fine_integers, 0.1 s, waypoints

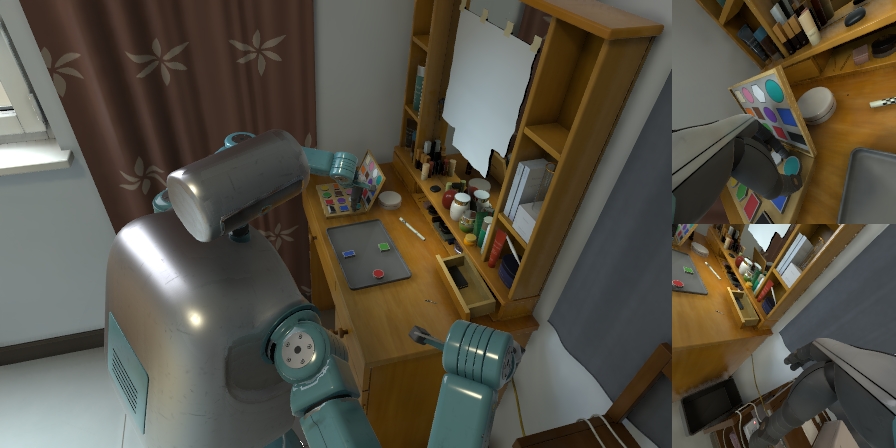R 332 -436 226, 0 0 -100, 100 0 0, 96, tips 15 -12 123, 21 106 124, 4 106 125. L 678 237 31, 0 0 -100, -85 -53 0, 17, tips 15 -25 124, 15 -70 126, 6 -45 63. Base. Camera -105 -576 877, 50 58 -64, 76 -65 0
33186,-43588,22631,22217,22206,-23,9600,1501,-1200,12308,2122,10562,12426,403,10631,12533,67761,23657,3051,-27465,15206,48,1719,1458,-2504,12447,1488,-6985,12556,634,-4461,6304,0,0,0

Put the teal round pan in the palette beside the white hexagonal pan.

33186,-43588,22633,22216,22206,-22,9600,1500,-1198,12309,2123,10560,12426,403,10630,12534,67761,23657,4551,-27370,15401,28,2217,1461,-2156,12446,1491,-7319,12552,634,-4361,6604,-14,-7,6
